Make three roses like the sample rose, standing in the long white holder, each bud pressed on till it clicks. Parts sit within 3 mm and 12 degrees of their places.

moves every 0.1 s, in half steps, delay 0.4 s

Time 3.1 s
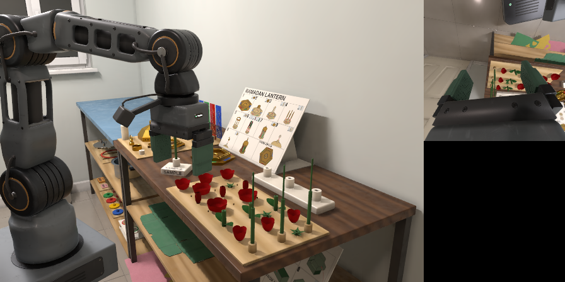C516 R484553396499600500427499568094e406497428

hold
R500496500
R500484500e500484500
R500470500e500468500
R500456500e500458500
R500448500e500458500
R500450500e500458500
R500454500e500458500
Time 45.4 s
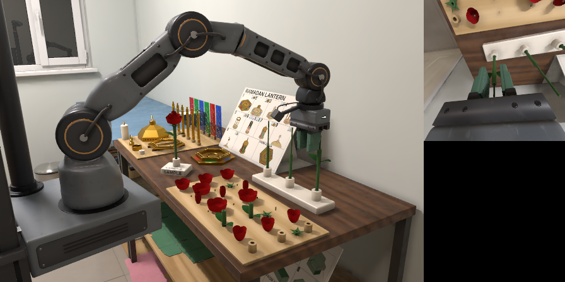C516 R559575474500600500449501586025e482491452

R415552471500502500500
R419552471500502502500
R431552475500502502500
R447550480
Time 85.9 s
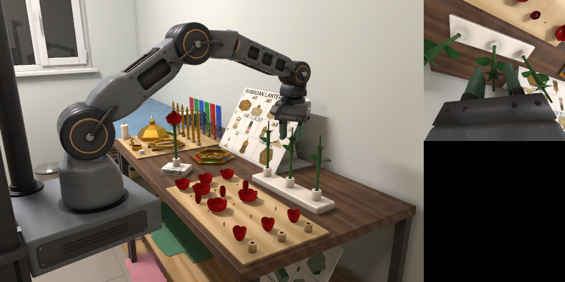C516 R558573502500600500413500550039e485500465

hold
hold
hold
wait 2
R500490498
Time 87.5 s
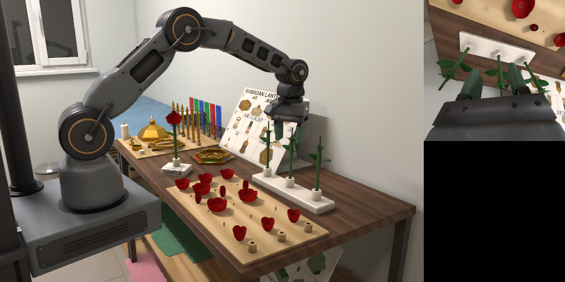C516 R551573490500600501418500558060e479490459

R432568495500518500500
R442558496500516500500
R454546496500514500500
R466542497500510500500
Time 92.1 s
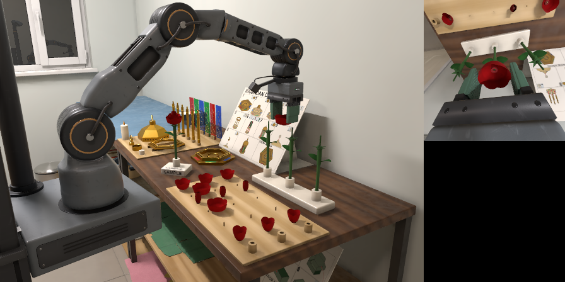C516 R554557500500600500449500586056e481494463

R500502500
hold
hold
R500508502
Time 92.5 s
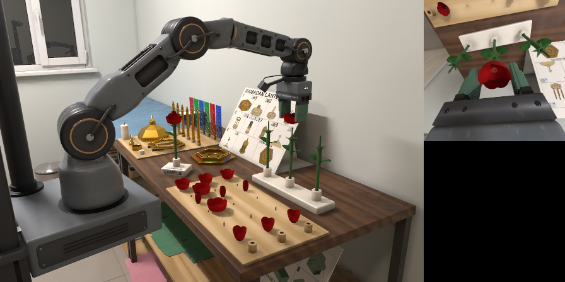C516 R558558502500600500450500586056e483497464

R500516502
R500522502
R500524500
R500530500
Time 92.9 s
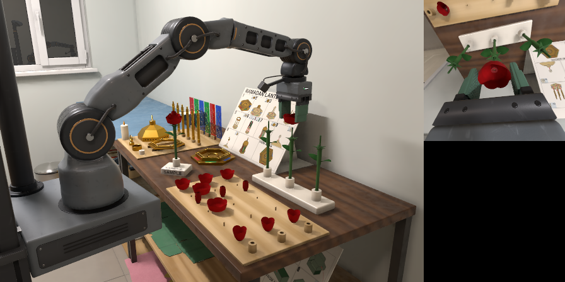C516 R558558502500600500450500586056e483497464

R500532500
R500530500
R500524500
hold
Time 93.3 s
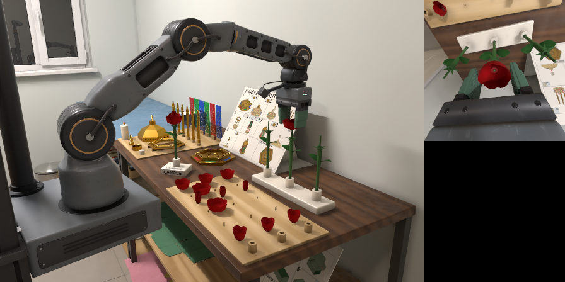C516 R558564502500600500449500586056e484498465

R500504500
hold
hold
R500500500500500500513
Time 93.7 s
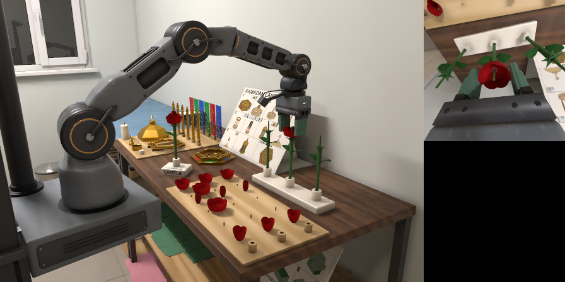C516 R558569502500600500449500586056e484499465

hold
hold
hold
hold
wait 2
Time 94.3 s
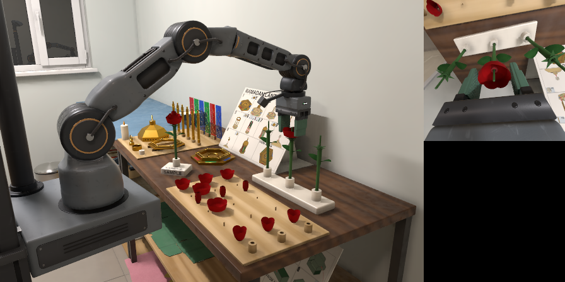C516 R558569502500600500449500586063e484499465

hold
R500488500
R498476498
R490464494
R480464489500498500500
R465482483500494500500
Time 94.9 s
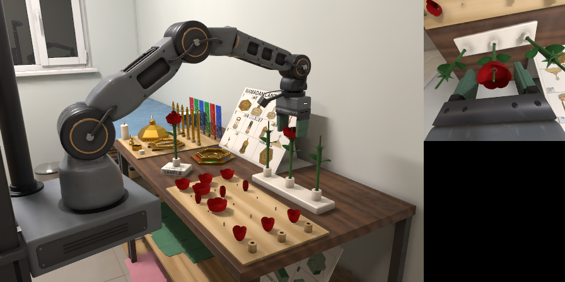C516 R558568502500600500449500586069e484499465

R451508476500492500500
R441530470500492500500
R437542468500490500500
R429552465500488502500
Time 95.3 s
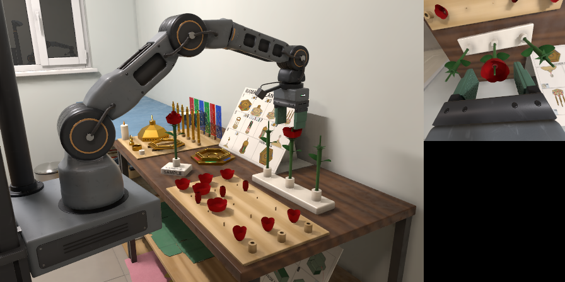C516 R554562500500600500448500585069e480493463

R423560463500488502500
R420562459500488500500
R420562459498488500500
R420562459498488500500
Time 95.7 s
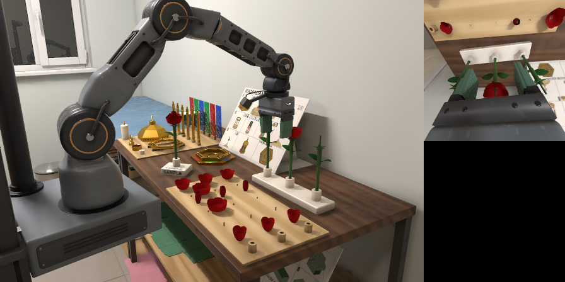C516 R541570494500600501442500581069e472484459

R419562461500486502500
R420562459500486502500
R422560459500488500500
R429554465500490500500
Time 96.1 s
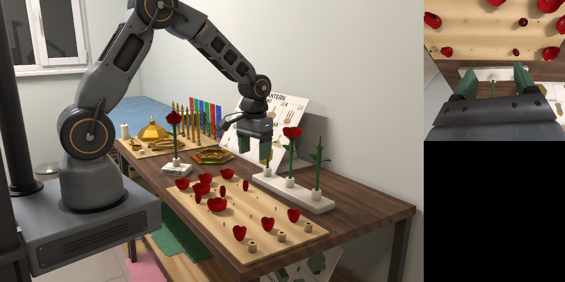C516 R523584485501600500435500576069e465479455

R441546472500490500500
R455542478500492500500
R467542483
R480538489500498502500
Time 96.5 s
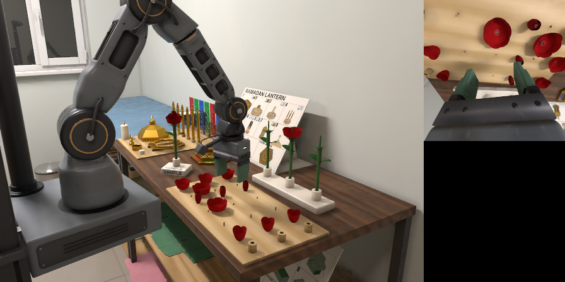C516 R507596477500600500428500569069e463477454

R492530496
R500516500
hold
R500500500
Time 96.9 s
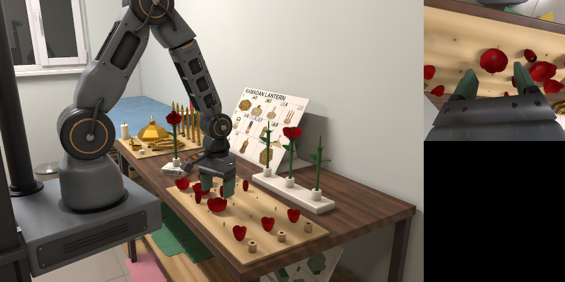C516 R499605473500600500425500567069e465479455

hold
R500502500
R500512498
R500522496
R500526498
R500526500
